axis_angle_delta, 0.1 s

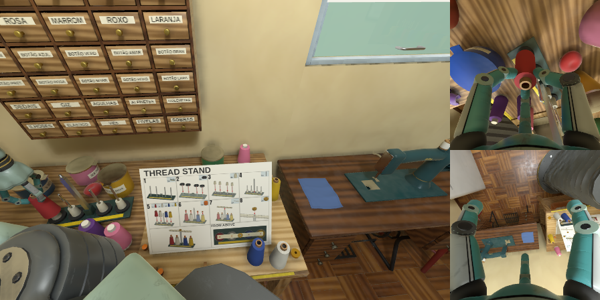R 336 -336 1405, 0 0 -100, 0 100 0, 142, tips 0 -82 147, 71 41 147, -71 41 147. L 40 815 992, 0 0 -100, 71 70 0, 32, tips 0 24 146, 20 -11 146, -22 -12 146. Base. Camera 92 50 1535, 63 43 -65, 57 -82 0

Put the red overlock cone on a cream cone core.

right position: 0.0 0.0 0.0; middle: 0.0 0.0 0.0
left position: 0.1 0.0 -2.6; rotation: 0.92 -0.39 -0.07 0.2; gripper: 1.7; thumb: 0.0 -1.3 -0.5; index: -1.7 1.0 -0.9; middle: 1.7 1.1 -0.9
base: 0.0 0.0 0.0
